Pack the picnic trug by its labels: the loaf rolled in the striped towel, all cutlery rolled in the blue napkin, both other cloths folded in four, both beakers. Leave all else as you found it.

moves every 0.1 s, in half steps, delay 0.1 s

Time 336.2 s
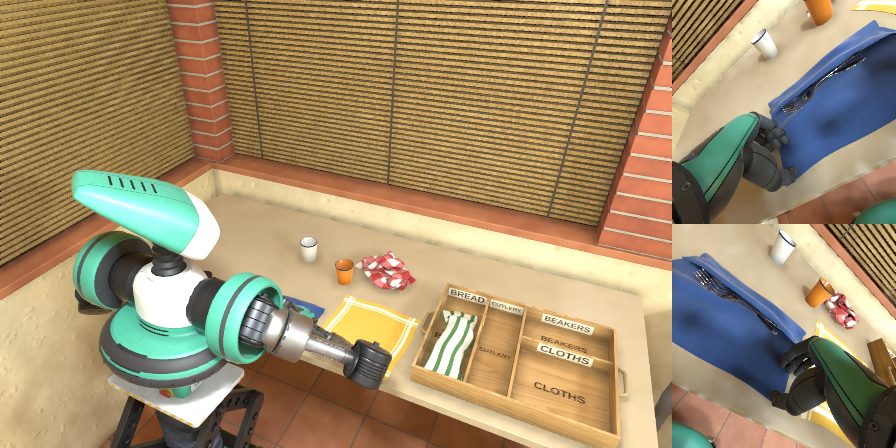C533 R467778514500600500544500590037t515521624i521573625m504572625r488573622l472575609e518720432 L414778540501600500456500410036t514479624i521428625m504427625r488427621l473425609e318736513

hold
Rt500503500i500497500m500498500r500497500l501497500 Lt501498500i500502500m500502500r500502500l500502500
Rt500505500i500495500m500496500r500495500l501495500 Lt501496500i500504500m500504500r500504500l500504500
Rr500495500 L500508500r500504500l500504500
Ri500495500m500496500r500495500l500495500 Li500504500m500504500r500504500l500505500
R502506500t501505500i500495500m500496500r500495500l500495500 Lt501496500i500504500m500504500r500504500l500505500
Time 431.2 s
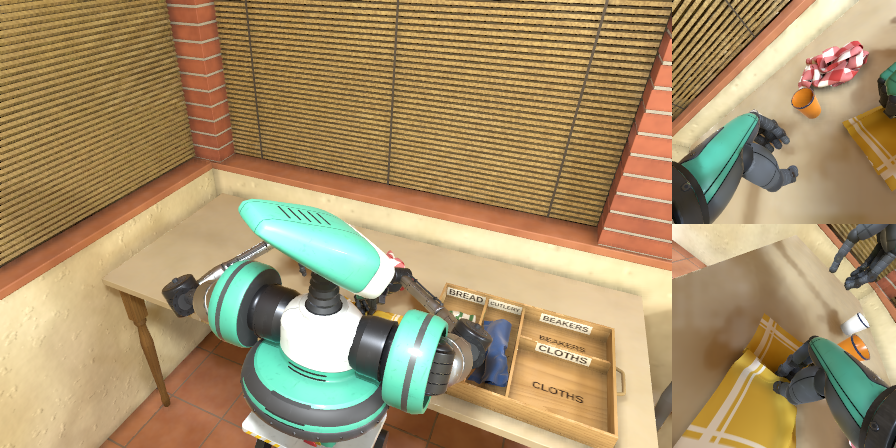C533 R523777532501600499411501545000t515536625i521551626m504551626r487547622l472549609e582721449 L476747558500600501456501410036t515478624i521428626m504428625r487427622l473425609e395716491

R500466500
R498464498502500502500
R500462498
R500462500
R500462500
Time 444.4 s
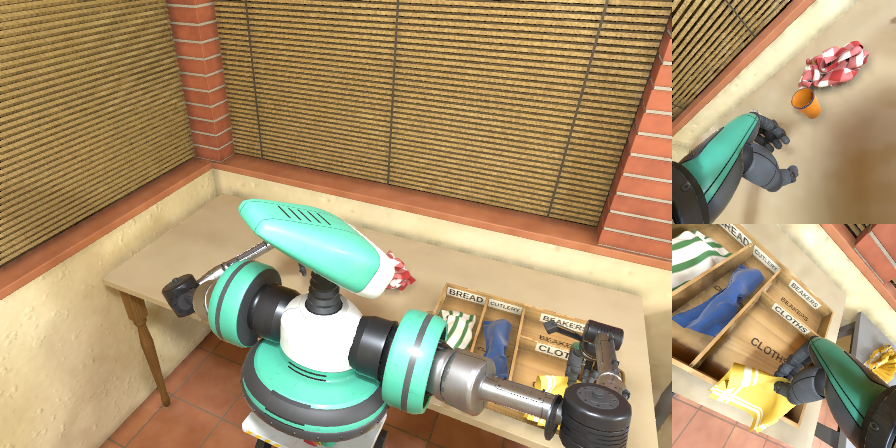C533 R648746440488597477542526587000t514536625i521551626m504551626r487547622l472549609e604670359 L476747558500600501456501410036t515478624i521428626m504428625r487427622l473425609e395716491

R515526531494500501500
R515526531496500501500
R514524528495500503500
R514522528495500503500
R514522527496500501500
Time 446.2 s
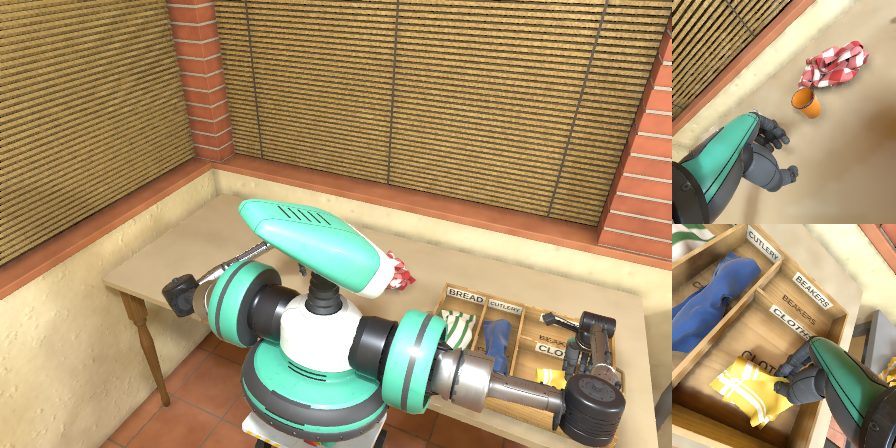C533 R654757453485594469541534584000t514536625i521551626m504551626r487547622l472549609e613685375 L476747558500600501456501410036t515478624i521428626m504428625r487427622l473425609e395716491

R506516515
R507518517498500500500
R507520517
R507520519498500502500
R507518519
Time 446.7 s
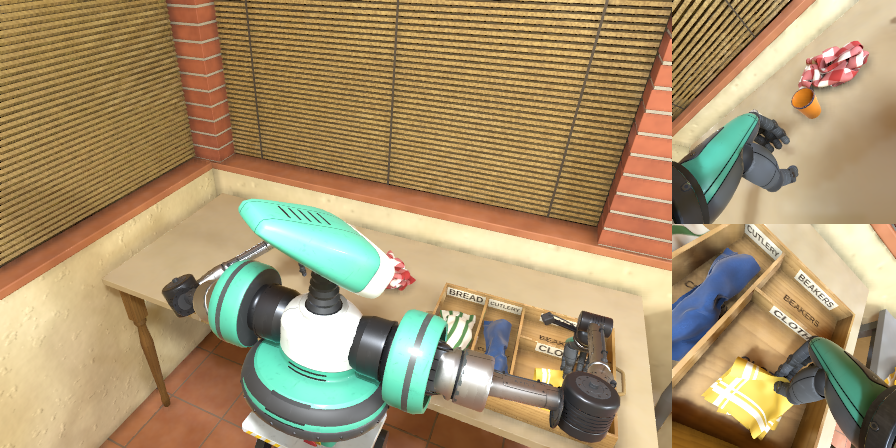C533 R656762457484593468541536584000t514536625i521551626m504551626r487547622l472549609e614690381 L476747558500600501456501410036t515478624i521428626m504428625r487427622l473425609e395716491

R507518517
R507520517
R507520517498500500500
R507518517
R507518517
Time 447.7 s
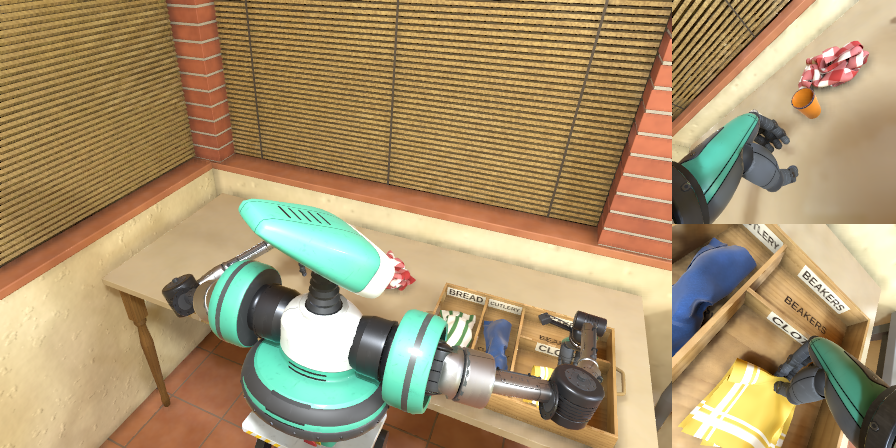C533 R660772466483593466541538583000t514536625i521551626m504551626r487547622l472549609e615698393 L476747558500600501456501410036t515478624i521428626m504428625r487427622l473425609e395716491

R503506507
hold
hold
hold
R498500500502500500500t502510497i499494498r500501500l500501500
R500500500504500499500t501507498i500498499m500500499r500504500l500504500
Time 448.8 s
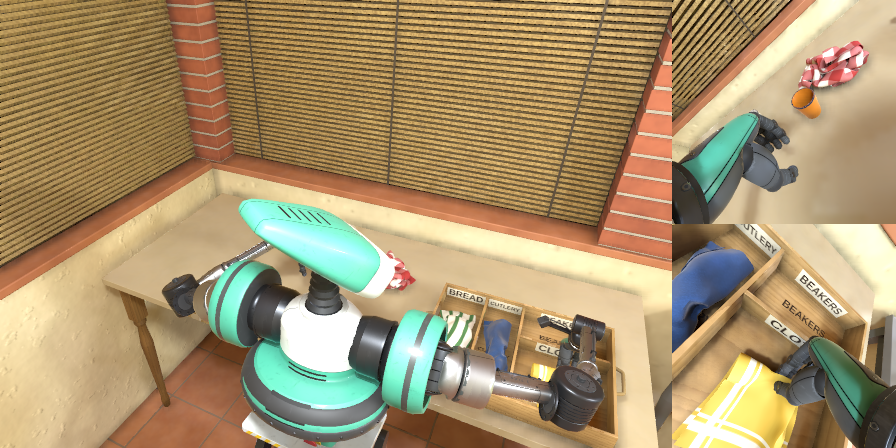C533 R660773467486595472542531585004t514536624i521555627m504556625r487556622l472558609e615698391 L476747558500600501456501410036t515478624i521428626m504428625r487427622l473425609e395716491

R500500500504500499500t500495500i500506500m500505500r500506500l500506500
Ri500502500
hold
Rl500501500
hold
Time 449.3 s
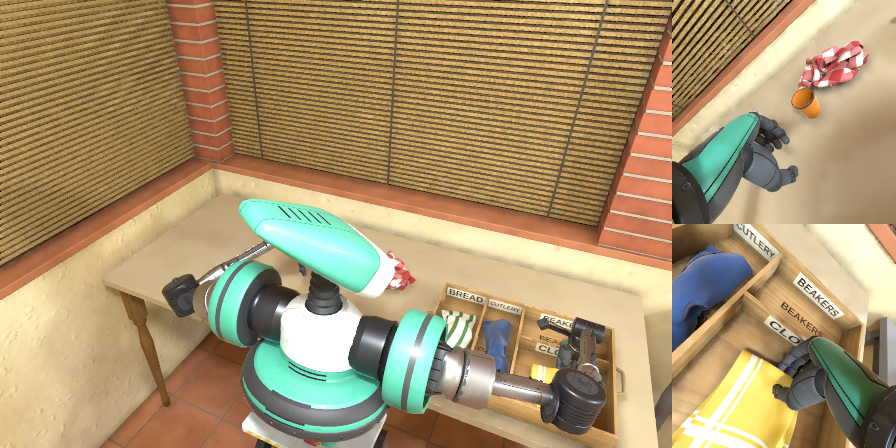C533 R660773468487596475542528586018t515530624i521564625m504563625r488564622l472566609e615697389 L476747558500600501456501410036t515478624i521428626m504428625r487427622l473425609e395716491

hold
R500498500504500499500
R502498502507500497500t500499500r500501500l500501500
R502496502507502495500
R501496504509500495500i500501500m500501500r500501500
R501496504511500494500
R503496505513500494500t500499500m500501500r500501500l500501500
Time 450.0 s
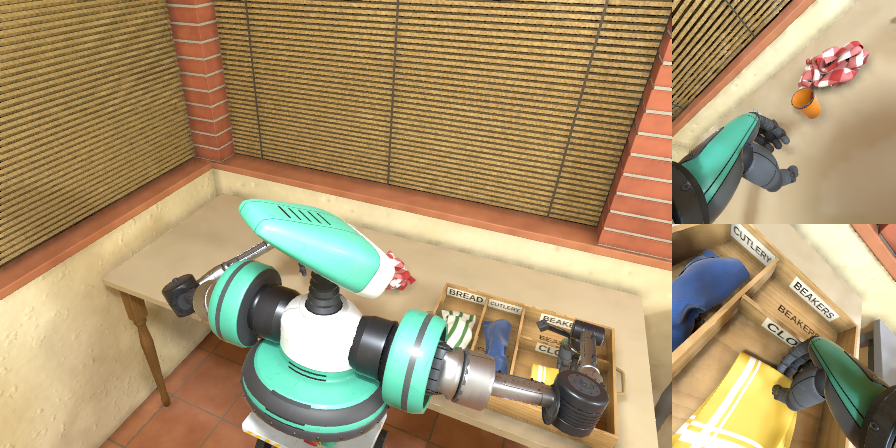C533 R660773468490598480543522588019t515530624i521564625m504564625r488565622l472566609e615696387 L476747558500600501456501410036t515478624i521428626m504428625r487427622l473425609e395716491

R503496505513500494500
R503496505513500494500i500501500m500501500r500501500
R503492505513500494500
R503486507513500494500t500499500i500501500m500502500r500501500l500501500
R503478505511500494500i500501500m500501500
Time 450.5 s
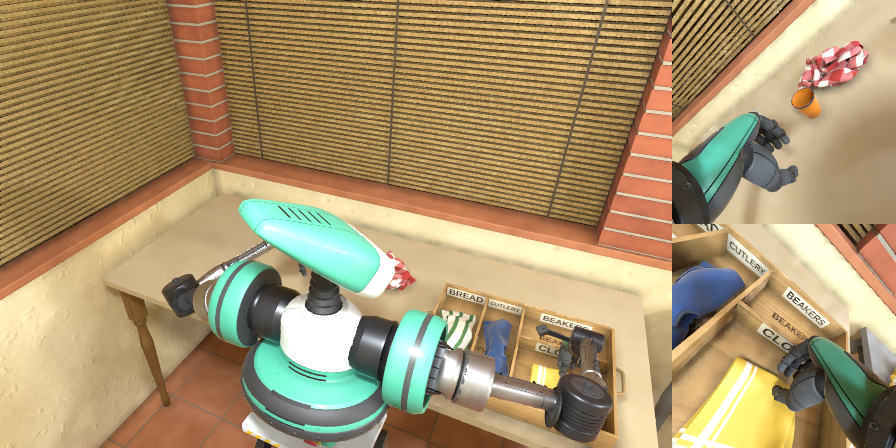C533 R661772470496600492544509589021t515529624i521565625m504565625r487566622l472567609e614694383 L476747558500600501456501410036t515478624i521428626m504428625r487427622l473425609e395716491

R501468504511500494500t500498500i500501500m500501500r500501500l500502500
R497462504509500495500r500501500
R491460503505498497500i500501500m500501500r500501500
R488462502502496498500r500501500
R484462499500496500500t500499500i500501500m500501500r500501500l500501500
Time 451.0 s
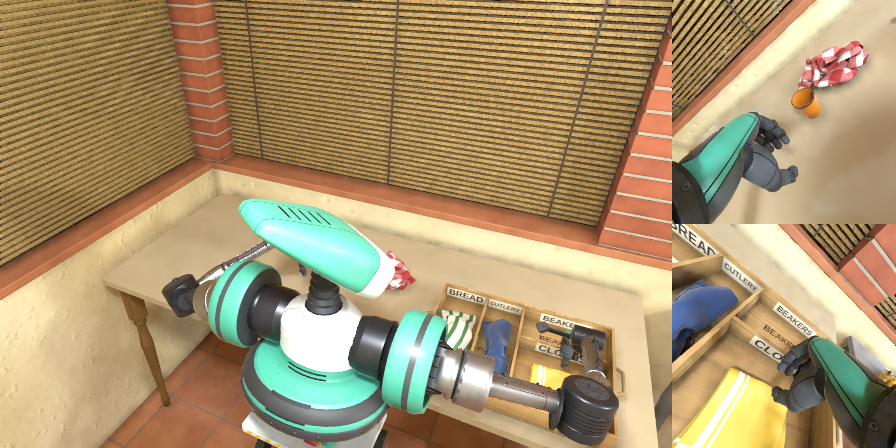C533 R661763472501600500543499590025t514527624i521567625m504567625r487567622l472569609e614689378 L476747558500600501456501410036t515478624i521428626m504428625r487427622l473425609e395716491

R484462497500496502500i500501500r500501500
R482460499500496500500i500501500m500501500r500501500l500501500
R484462499500494500500i500501500
R484462499t501499500i500501500m500501500r500501500l501501500
R484464499500496502500
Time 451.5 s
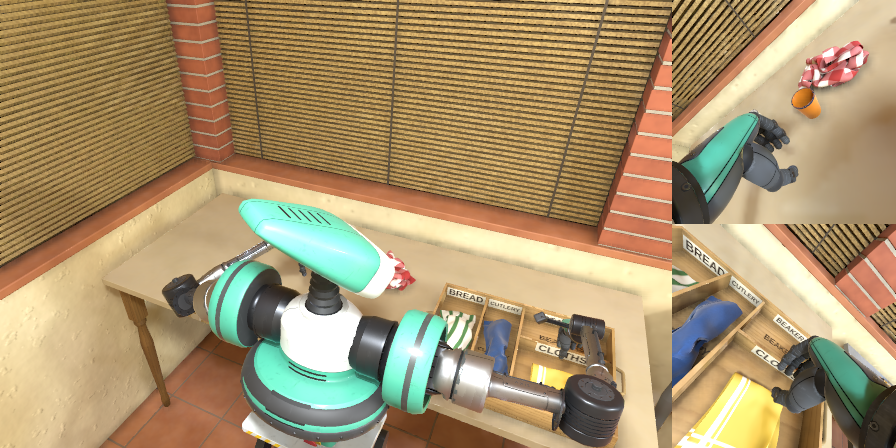C533 R657753471501600500539499592027t514526624i521568625m504568625r487569622l472570609e613684374 L476747558500600501456501410036t515478624i521428626m504428625r487427622l473425609e395716491

R484466499500496500500t500498500i500501500m500501500r500501500l500501500
R488472500500496500500t500499500
R490476498
R492482499500498502500
R494486499500498500500
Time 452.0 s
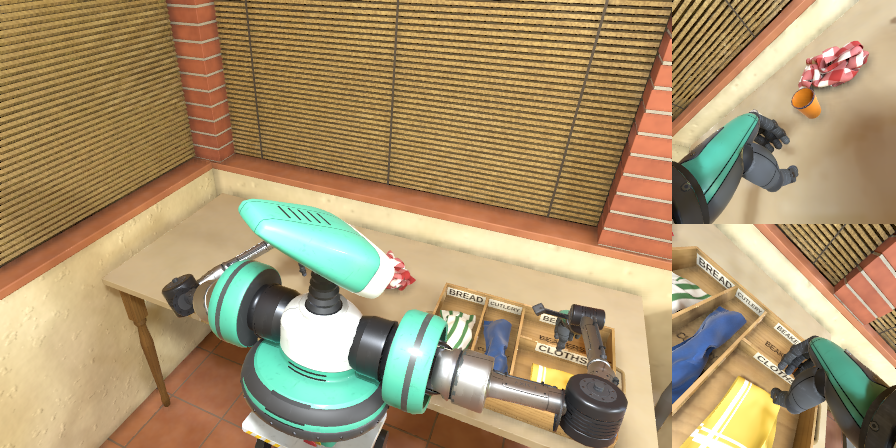C533 R654746471500600500537499593029t515525624i521569625m504569626r487570622l472571609e612682373 L476747558500600501456501410036t515478624i521428626m504428625r487427622l473425609e395716491

hold
hold
hold
R486496512500498500500m500501500l500501500
R470494524500496500500t500499500i500501500r500501500
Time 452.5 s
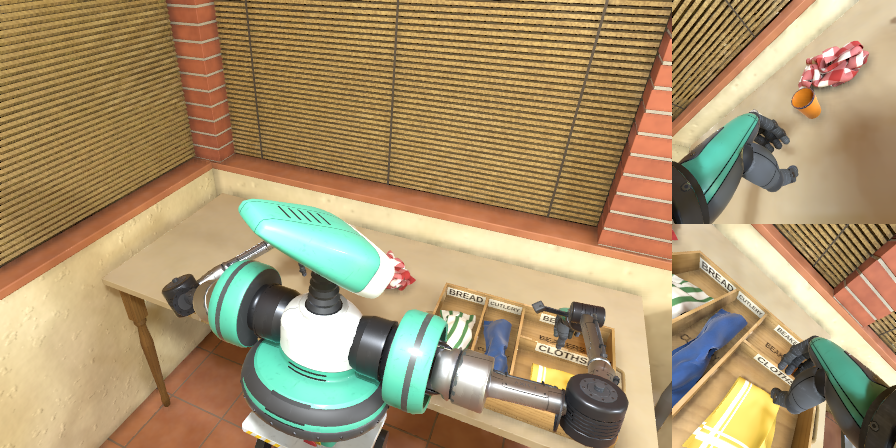C533 R653744471500600500536500593029t515525624i521569625m504569626r487570622l472571609e612681372 L476747558500600501456501410036t515478624i521428626m504428625r487427622l473425609e395716491

R454492535500494500500
R442490544500494500500t500498500i500501500m500501500r500502500l500501500
R431488550500492502500t500499500i500501500r500501500
R424486555500492500500t500499500i500501500m500501500r500501500l500502500
R422486559500492500500t500499500
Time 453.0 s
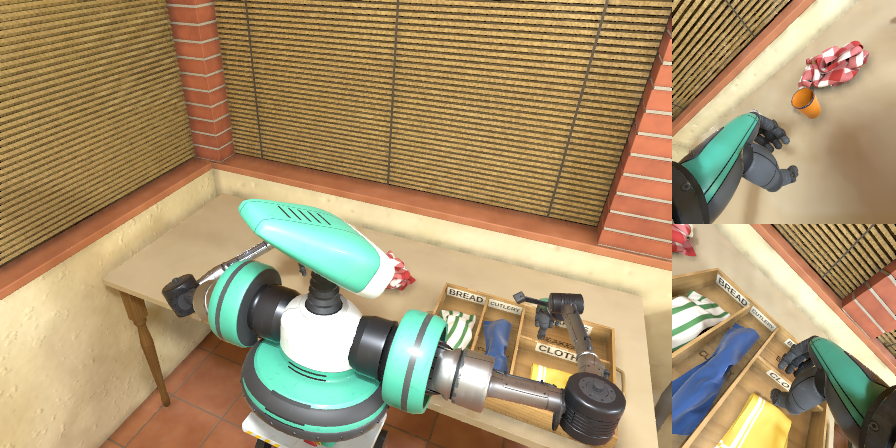C533 R639742482500600500531500595032t515523624i521570625m504571626r487571622l472573609e614686377 L476747558500600501456501410036t515478624i521428626m504428625r487427622l473425609e395716491

R422486559500492500500i500501500m500501500r500501500e511524544
R422486559500490502500t500499500i500501500
R424486559500490500500t500498500i500502500m500502500r500501500l500501500
R424490561500490500500i500501500r500501500
R427492563500492500500
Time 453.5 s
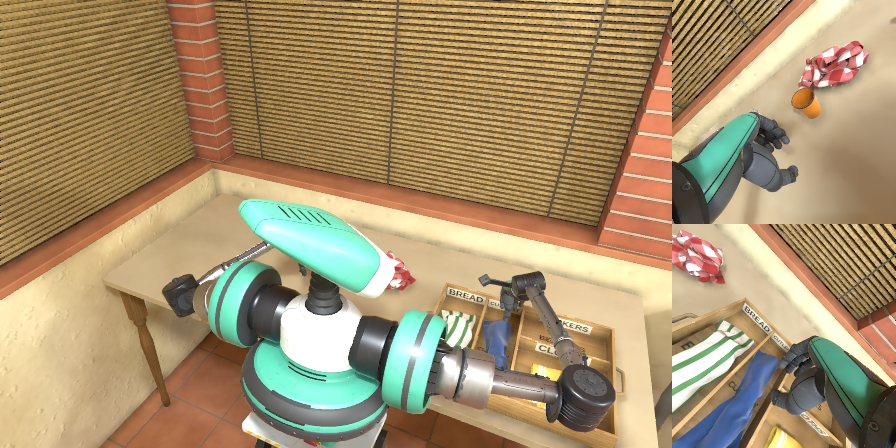C533 R620738496500600500524500597035t515522624i521572625m504572626r487572622l472574609e616691387 L476747558500600501456501410036t515478624i521428626m504428625r487427622l473425609e395716491

R431494566502496500500
R434498569504498501500
R438502571504500501500
R439506575504502499500
R441508578506504499500
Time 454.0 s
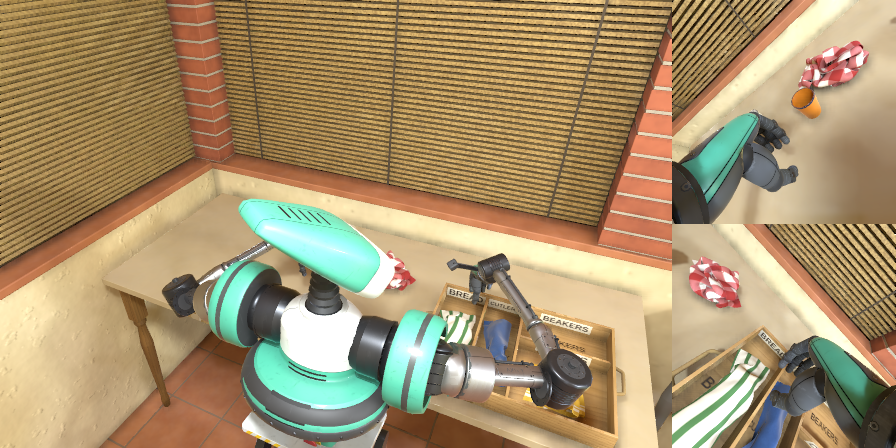C533 R602737513500600502520499598037t515521624i521573625m504573626r487573622l472575609e615700406 L476747558500600501456501410036t515478624i521428626m504428625r487427622l473425609e395716491

R443508578506504499500e477518579
R443508578507504497500e473514579
R443510578507502497500e467514578
R443510578506502499500
R445508578506504499500
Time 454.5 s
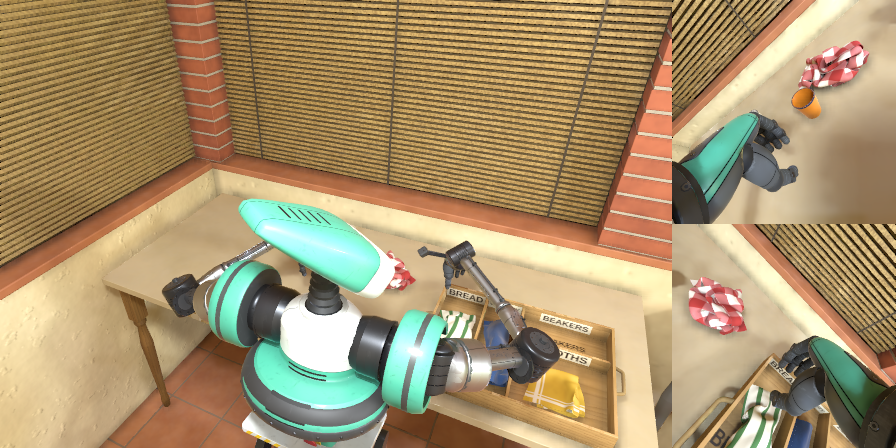C533 R585740536501600506523493597037t515521624i521573625m504573626r487573622l472575609e606706431 L476747558500600501456501410036t515478624i521428626m504428625r487427622l473425609e395715491

R443510578506504499500
R445510576506504499500
R448508573507504497500
R451508567
R458506560504502499500
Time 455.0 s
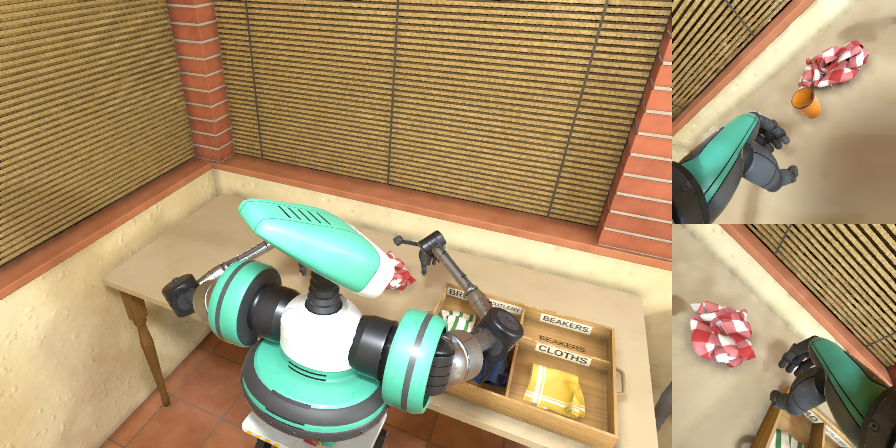C533 R572742554503599510526489596037t515521624i521573625m504573626r487573622l472575609e595708446 L476747558500600501456501410036t515478624i521428626m504428625r487427622l473425609e395715491

R466506549504502499500
R474506536504502499500e471492528
R482504525
R492500513
R497500504502500500500
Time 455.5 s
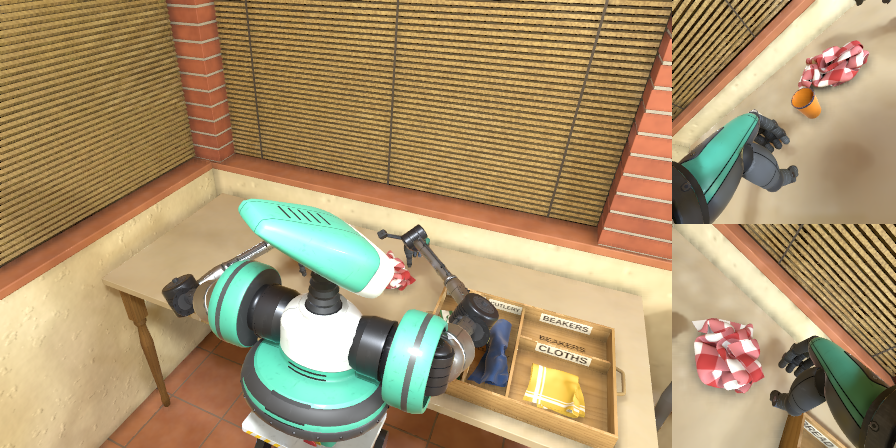C533 R563744566504599513527487595037t515521624i521573625m504573626r487573622l472575609e585706456 L476747558500600501456501410036t515478624i521428626m504428625r487427622l473425609e395716491

hold
hold
hold
R502500498
R505500497 B501502500
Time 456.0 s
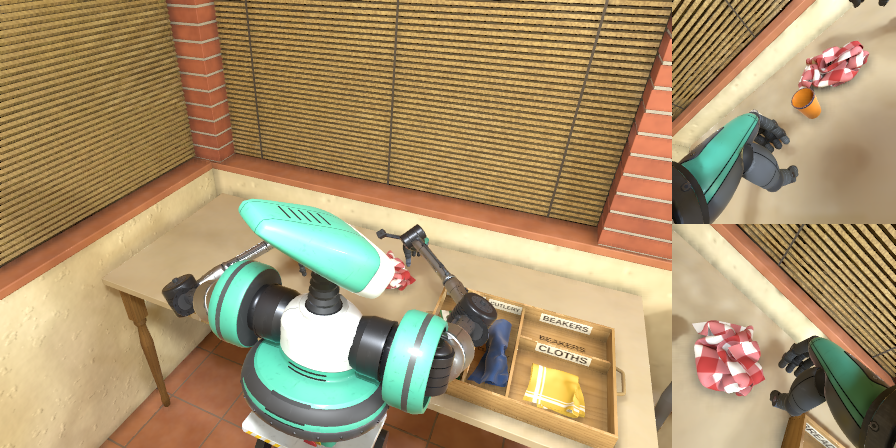C533 R563744567504599514527486595037t515521624i521573625m504573626r487573622l472575609e584706456 L476747558500600501456501410036t515478624i521428626m504428625r487427622l473425609e395716491

R507500495 B501504500
R507500493 B502505500
R507500491 B502506500
R510498489 B503507500
R512500488 B503509499
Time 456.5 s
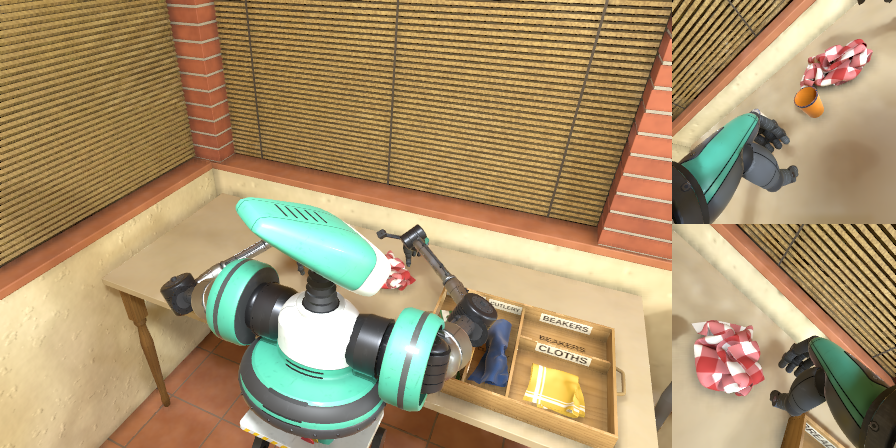C533 R563744567504599514527486595037t515521624i521573625m504573626r487573622l472575609e585707456 L474747560500600501456501410036t515478624i521428626m504428625r487427622l473425609e393716492

R515498484 B503510499
R517500482 B503511500
R517498482 B504512500
R519498481 B505513500
R520500479 B505514499
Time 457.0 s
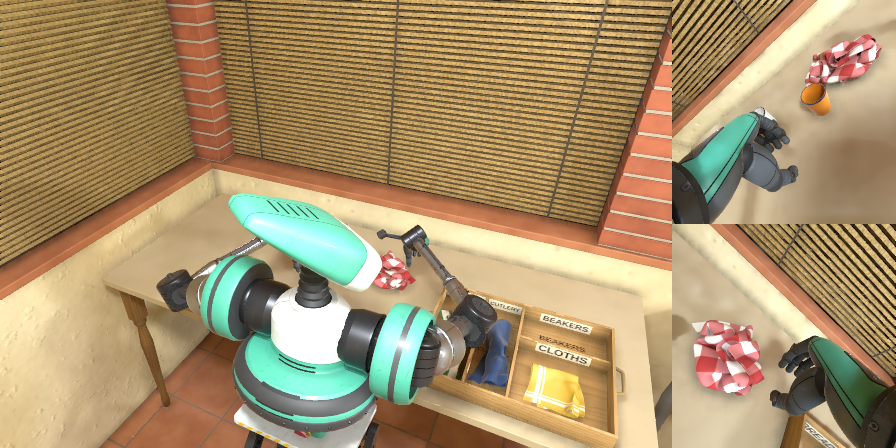C533 R563744566504599514527486595037t515521624i521573625m504573626r487573622l472575609e585708456 L470746564500600501456501410036t515478624i521428626m504428625r487427622l473425609e389716496

R522500479 B505514500
R524500477 B505515500
R522498475 B506516500
R524500473 B506516499
R522500475 B506516499
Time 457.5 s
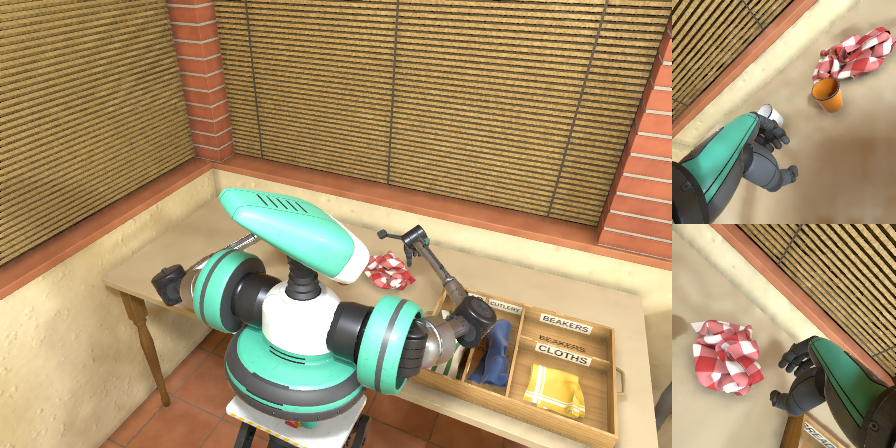C533 R564743566504599514528486595037t515521624i521573625m504573626r487573622l472575609e584709456 L464746570500600501456501410036t515478624i521428626m504428625r487427622l473425609e384716502

R524500475 B505517500
R524498475e520494475 B505517500
R522498475 B506516500
R522498475 B506516499
R524502475 B505516499
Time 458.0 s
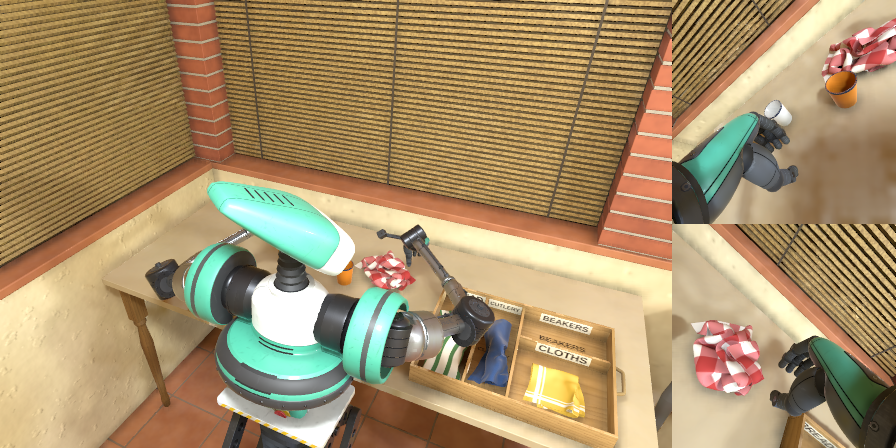C533 R564743566504599514528486595037t515521624i521573625m504573626r487573622l472575609e583708456 L458746577500600501456501410036t515478624i521428626m504428625r487427622l473425609e376715510

R524502477 B505515499
R522498477 B505515500
R520498479 B505514500
R519500481 B505513500
R517500482 B505512500
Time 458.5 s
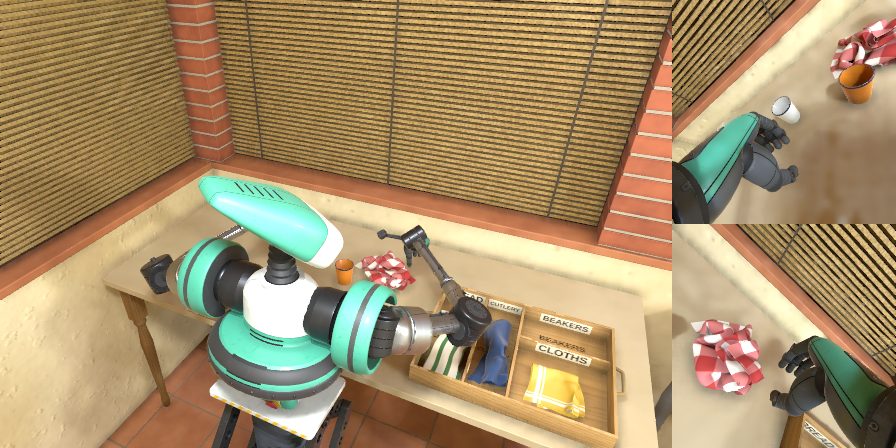C533 R564744566504599514528486595037t515521624i521573625m504573626r487573622l472575609e581709455 L453747582501600501455501410036t515478624i521428626m504428625r487427622l473425609e371716515

R517500482 B504512500
R515498484 B503510499
R512498486 B503509499
R512498486 B503508500
R512500490 B502507500
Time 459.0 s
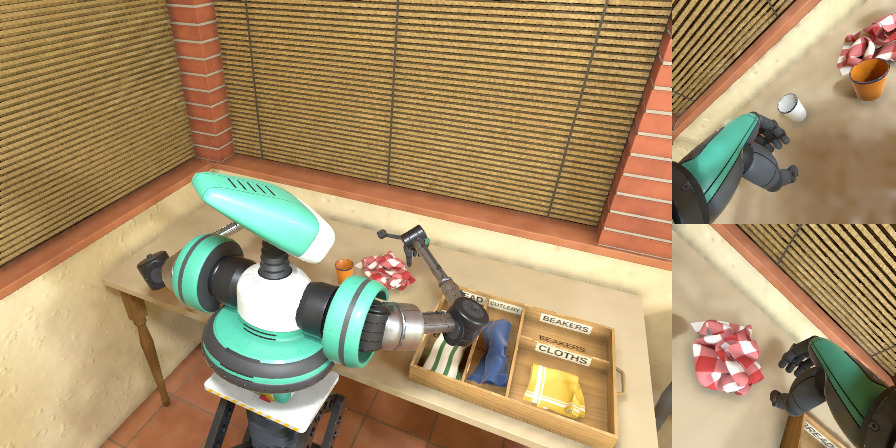C533 R564744566504599513528486595037t515521624i521573625m504573626r487573622l472575609e579708454 L448746587500600501455501411036t515478624i521428626m504428625r487427622l473425609e367716520

R507500493 B501505500
R503500494 B501503500
R503498494 B501502500
hold
hold
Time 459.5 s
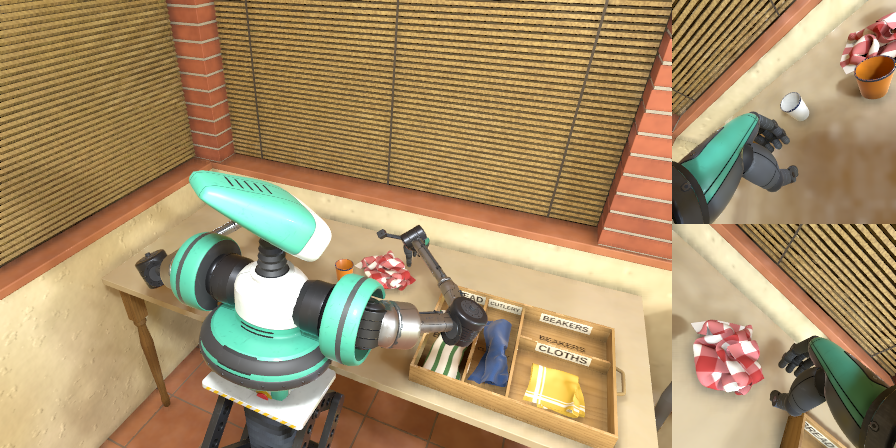C533 R564744566503599513528486595037t515521624i521573625m504573626r487573622l472575609e578708454 L447747588500600501455501411036t515478624i521428626m504428625r487427622l473425609e365716521

hold
R500500500t500501500i500499500m500499500r500499500
R505508505498504502500t501503500i500498500l500499500
R511516510496510501500t501506499i500497499m500498499r500496500l500496500
R516524515496514501500t500504500i500496500m500496500
R519528519493518503500i500498500m500498500r500494500l501494500
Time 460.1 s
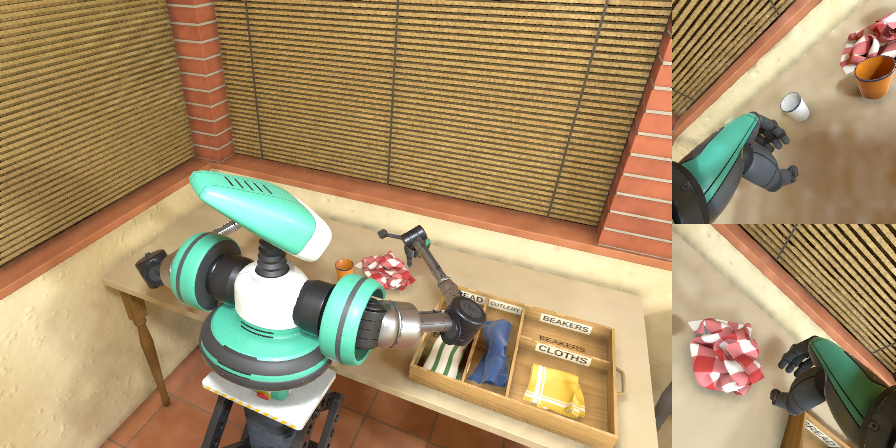C533 R565745567503599512531488594033t515524624i521571625m504572625r487572622l472574609e577708456 L447747588500600501455501411036t515478624i521428626m504428625r487427622l473425609e365716521

R521530520493518503500t500499500m500499500r500497500l501498500
R521528520493518503500t500503500i500496500m500495500r500495500l500495500
R521530520493518503500
R521530520493518503500t500506500i500495500m500495500r500494500l500495500
R521530520493518503500t500503500i500495500m500495500l500496500
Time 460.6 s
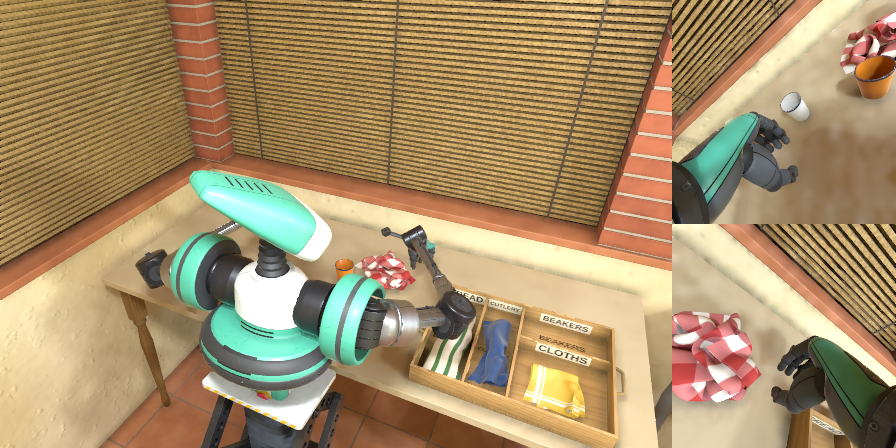C533 R570753572502600505546495589023t515527624i521566625m504566625r487564622l472567609e573710463 L447747588500600501455501411036t515478624i521428626m504428625r487427622l473425609e366716521

R520528517496518501500t500503500i500495500m500495500r500496500l500495500
R516522515496516501500t500503500i500495500m500495500l500497500
R513516510496512501500
R505508505t500503500
Rt500501500
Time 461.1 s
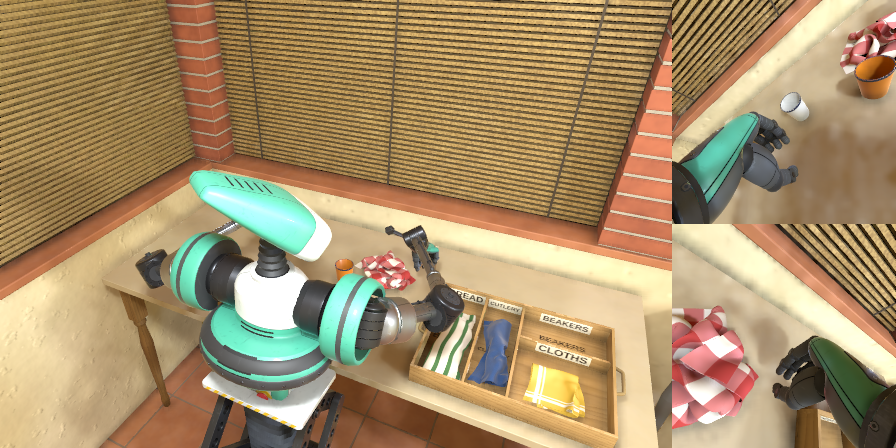C533 R575760576500600500558500581011t515532624i521559625m504559625r487559622l472561609e568711470 L447747588500600501455501411036t515478624i521428626m504428625r487427622l473425609e366716521

Rt500505499i500497499m500498499
Rt499500500i499500500m500499500
R500498500t500501500i500499500 L502500500
R499490494500496500500t500499500i500501500m500501500 L514500504500502500500
R498482486500492500500t500498500i500503500m500503500r500502500l500502500 L529498511
R500472476500490500500t500495500i500506500m500506500r500505500l500505500 L544498517500504500500
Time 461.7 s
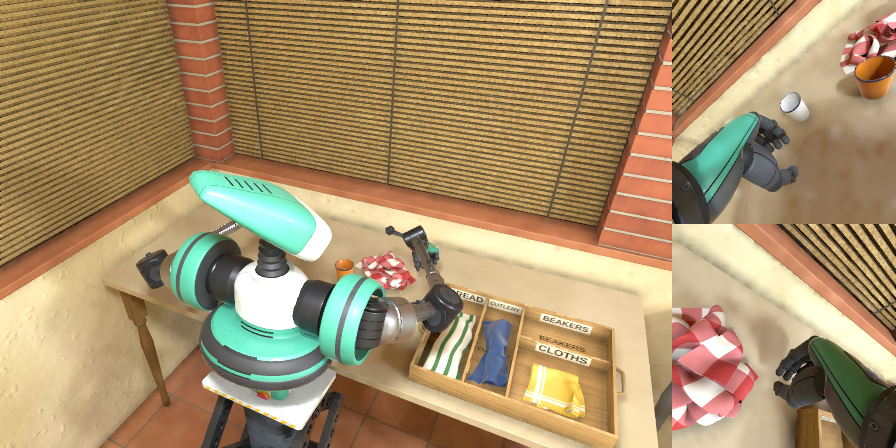C533 R575759575500600500557500582008t515535624i521557625m504558625r487559622l472561609e569711469 L449747589500600501455501411036t515478624i521428626m504428625r487427622l473425609e368717523

R499466469500486500500t500496500i500505500m500504500r500504500l500504500 L555498521500506500500r500501500
R498460463500484500500t500492500i500508500m500507500r500507500l500508500 L565500524500508500500
R496460459500482500500t500497500i500503500m500503500r500503500l500503500 L571500527500508500500i500501500l500501500
R495462455502484498500t500493500i500507500m500507500r500507500l500507500e532484452 L573498528500508500500m500501500
R491464452502486498500t500497500i500503500m500503500r500503500l500503500 L573498528502508500500m501500500
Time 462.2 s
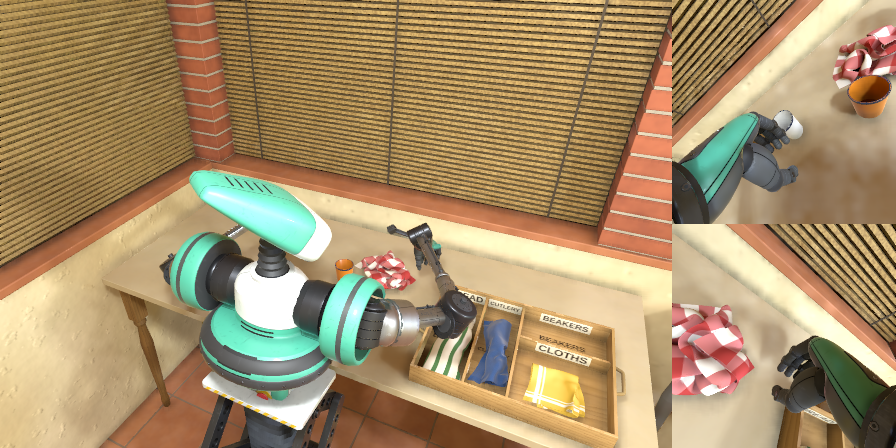C533 R574750567501600501546499589023t515528624i521566625m504566625r487567622l472569609e576708458 L465747595500600500450500414036t515478624i521428626m504428625r487428622l472426609e386723532

R492468448504488499500t500493500i500507500m500507500r500506500l500506500 L573498528502508500500t500496500i500503500m500501500
R490472446504488499500t500497500i500503500m500503500r500503500l500503500 L573498528500508500500t500499500i500501500m500501500r500501500
R491476444504488499500t500494500i500505500m500506500r500506500l500505500 L573500528500508498500t500497500i500502500
R490476446504488501500t500497500m500503500r500503500 L573500528502508498500t500501500i500500499l500501500
R490476448504490501500t500495500i500505500m500505500r500505500l500505500 L569500527502506498500i500499500
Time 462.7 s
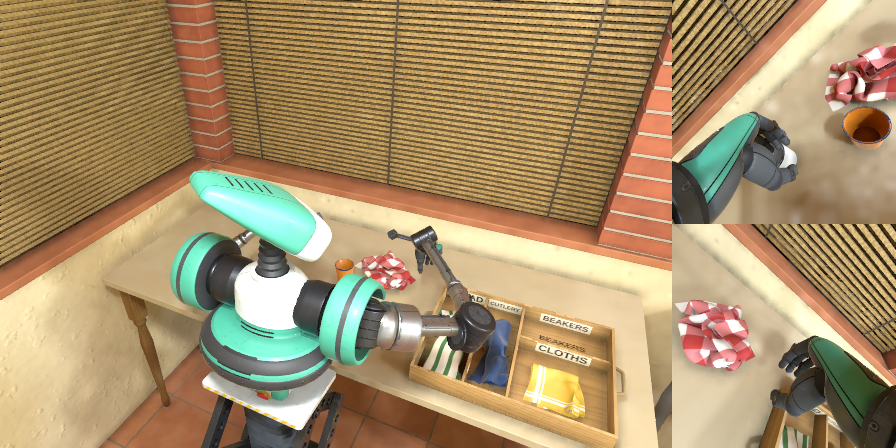C533 R572742553502600505536494593038t515520624i521573625m504574625r487574622l472576610e583705443 L484747603500600499443499418032t515476624i521430626m504429625r487429622l472426609e405723539

R492478450502490498500i500503500m500502500r500502500 L563498524502506500500i500499500
R492482458502492498500t500496501i500503500m500503500r500503500l501503500 L553500521500506500500
R493486465502494500500i500502500m500502500r500503500l501502500 L546498519t500501500
R494488473502494500500i500502500m500502500l500502500 L534500514500504498500t500496500i500502500m500501500
R497490481 L525498510t500499500i500501500
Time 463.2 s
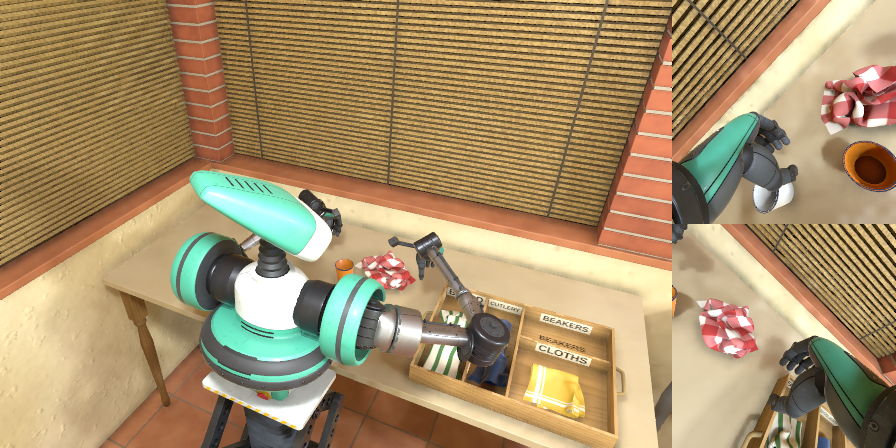C533 R570737542503600508529491595048t515515625i521578625m504578625r487579622l473581610e585701432 L499747609499600499439499421033t515477624i521429625m504429625r487429622l472427609e419719542

R498496489500498500500 Lt500497500i500502500
L504498503t500501500i500499500
hold
hold
L508506499
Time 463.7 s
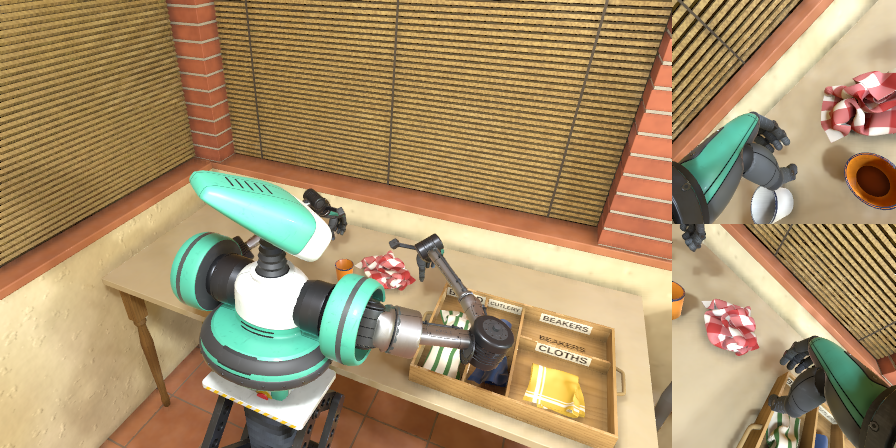C533 R570737540503600509527491596049t515515625i521579625m504579625r487580622l472582610e585701430 L501747610500600500438500421031t515476624i521430625m504430625r487429622l472427609e420719542

L518512501t500501500m500499500
L528518500502498500500
L536522502t500501500i500499500l500499500
L542526503500498500500
L546528503500498500500t500501500r500499500
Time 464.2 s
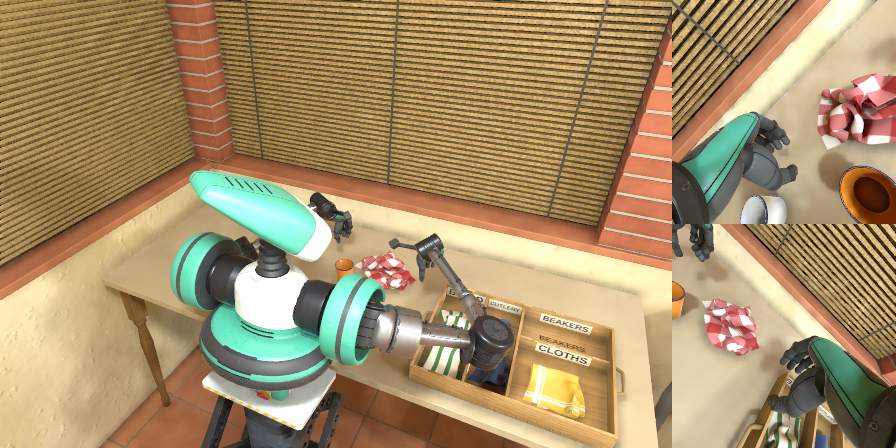C533 R570737540503600509527491596049t515515625i521579625m504579625r487580622l472582610e585701430 L507751610500600500439500421033t515477624i521429625m504429625r487429622l472426609e425719541

L548528502
L548530502502498500500i500499500m500499500
L546530503
L542532503500496498500
L532540501
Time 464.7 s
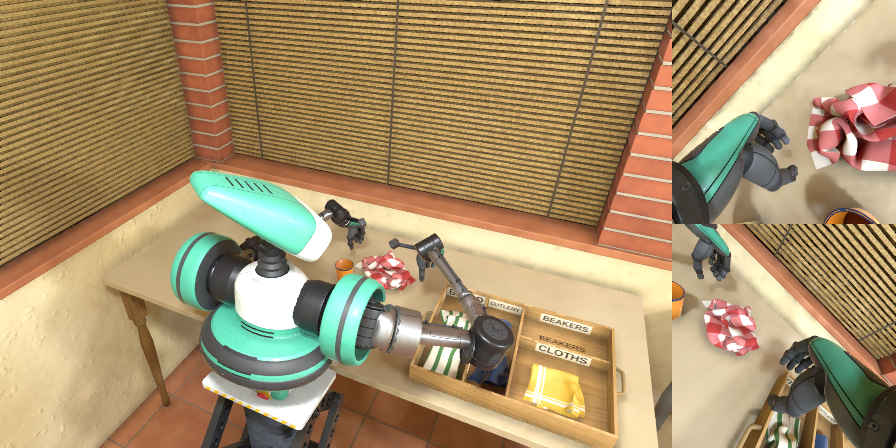C533 R570737540503600509527491596049t515515625i521579625m504579625r487580622l472582610e585701430 L521760611500600500441500419035t515478624i521428625m504428625r487428622l472426609e440715539

L522546499
L512550498502500500500
L508548499
L504542499
L502534500
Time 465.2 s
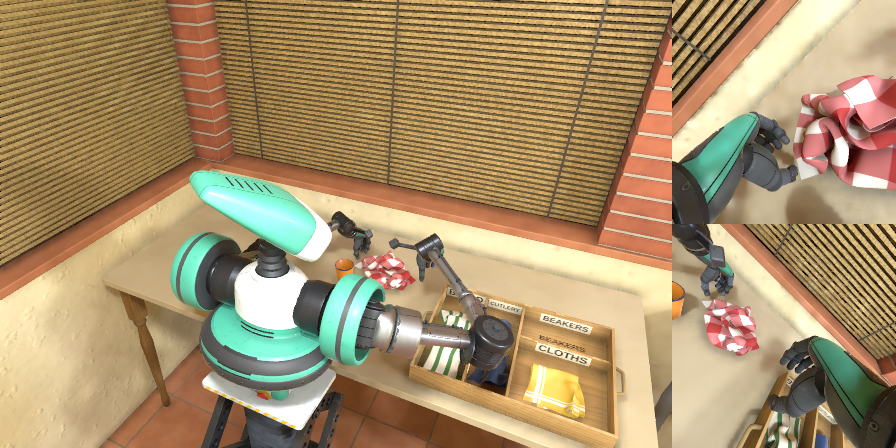C533 R570737540503600509527491596049t515515625i521579625m504579625r487580622l472582610e585701430 L524771611500600500441500419035t515478624i521428625m504428625r487428622l472426609e446715537

L500526500
L500520500
hold
hold
hold
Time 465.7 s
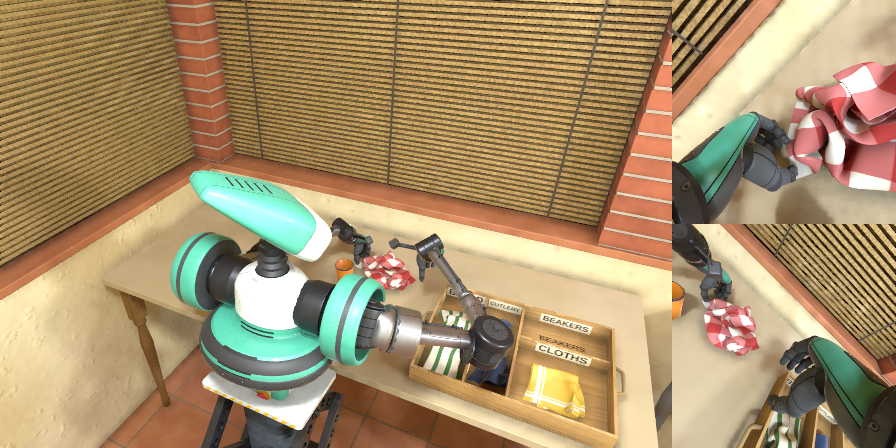C533 R570737540503600509527491596049t515515625i521579625m504579625r487580622l472582610e585701430 L525776611500600500441500419035t515478624i521428625m504428625r487428622l472426609e448715535

hold
L501502496
L503504494
hold
L502500498
hold
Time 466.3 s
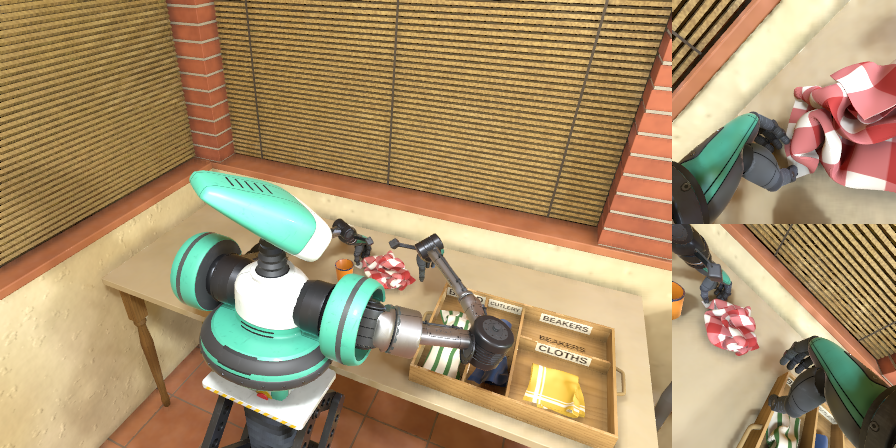C533 R570737540503600509527491596049t515515625i521579625m504579625r487580622l472582610e585701430 L525777611500600500441500419035t515478624i521428625m504428625r487428622l472426609e448715535

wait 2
L500502500
L500506500
L500508500
L500508500
L500510498
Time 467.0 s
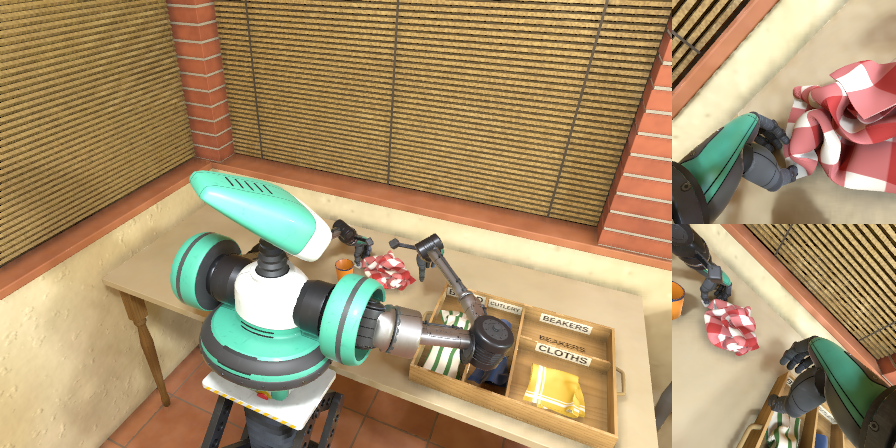C533 R570737540503600509527491596049t515515625i521579625m504579625r487580622l472582610e585701430 L525778611500600501441501419035t515478624i521428625m504428625r487428622l472426609e449715535

hold
L498512500
Lt501498501i500503500m500503500r500503500l500503500
Lt501496500i500505500m500505500r500506500l500505500
hold
L498512500t501495500i500505500m500505500r500506500l500505500
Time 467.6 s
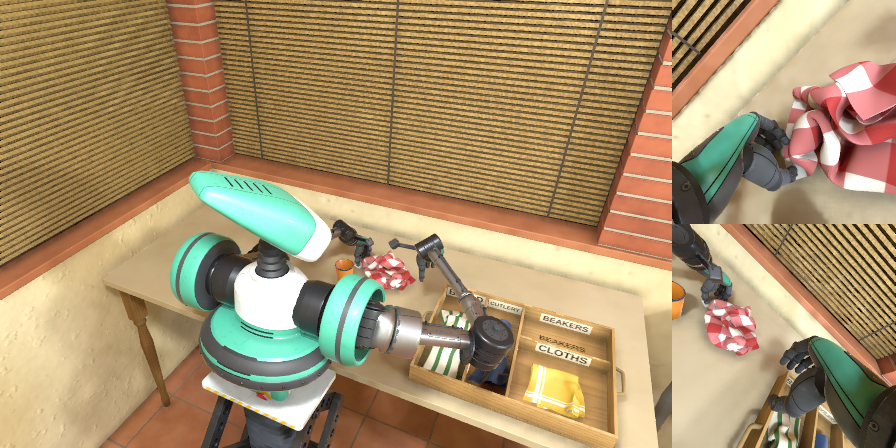C533 R570737540503600509527491596049t515515625i521579625m504579625r487580622l472582610e585701430 L525778610500600501441501419031t514478624i521431625m504432625r487432622l472430609e450714534

Li500505500m500505500r500506500l500505500
Lt501496500i500505500m500505500r500506500l500506500
Lt501494500i500505500m500505500r500506500l500506500
Lt501494500i500505500m500505500r500506500l500506500
Lt501494500i500506500m500505500r500506500l500506500
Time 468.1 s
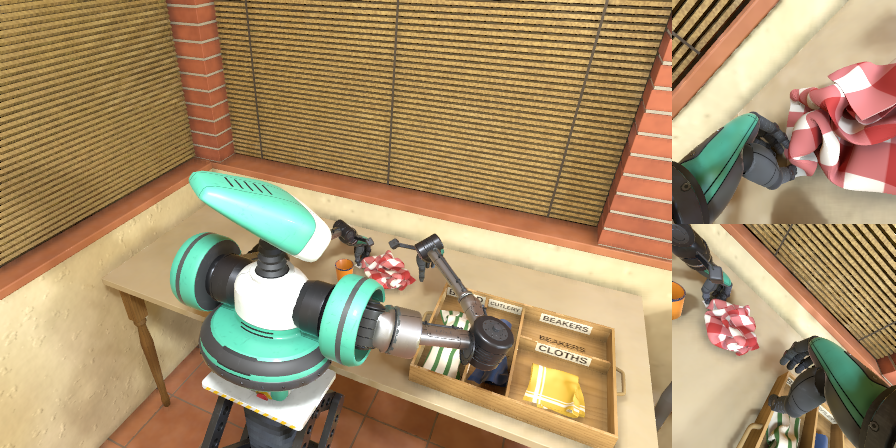C533 R570737540503600509527491596049t515515625i521579625m504579625r487580622l472582610e585701430 L526778610500600501441501419021t514475625i521438626m504439625r487441622l472438609e450714534

Lt501493500i500506500m500505500r500506500l501506500
L496510501t501493500i500506500m500505500r500506500l501506500
Lt501493500i500507500m500505500r500506500l500506500
Lt500492499i500507499m500505500r500506499l500506500
L498512500t500492500i500508499m500505500l500505500
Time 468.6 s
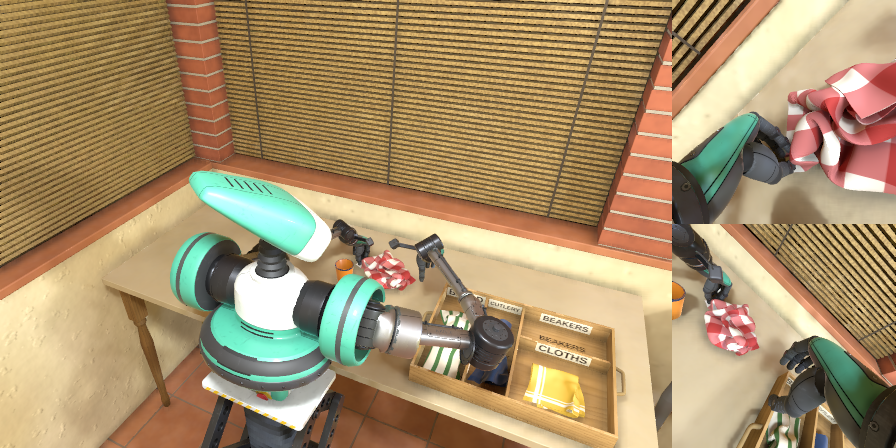C533 R570737540503600509527491596049t515515625i521579625m504579625r487580622l472582610e585701430 L525778611500600501441501419006t515467625i521446626m504447625r487450622l472447610e450715535

Lt500493499i500506498m500506499
Lt501496499i499503499m500502499
Lt501489497i499506498m501504498
Lt501488497i499506498m501504499
hold
Lm500505498
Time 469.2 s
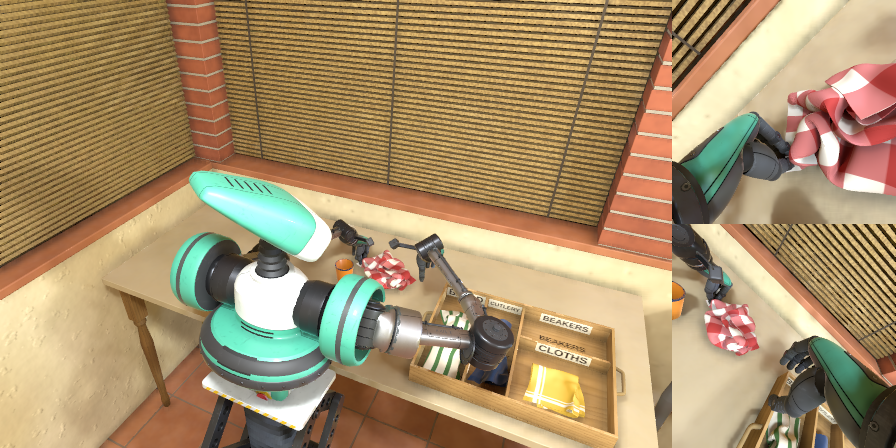C533 R570737540503600509527491596049t515515625i521579625m504579625r487580622l472582610e585701430 L526778611500600501441501419000t514464625i521451625m504450626r487453621l472451610e450714534

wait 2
L498500500
L496496499
L496488499498500500500
L496478497
L498470498
